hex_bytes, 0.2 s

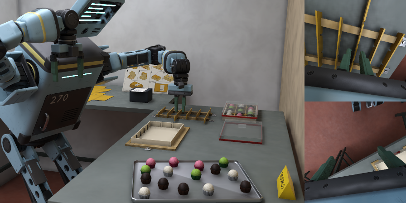R -312 213 1388, 0 100 0, 59 0 81, 110. L 138 426 1759, 0 100 0, -96 0 27, 22. Base. Camera 458, 0 22 98, 100 -1 0

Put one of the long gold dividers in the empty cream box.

8008008008008008000008087FE854800800800CCF800800800
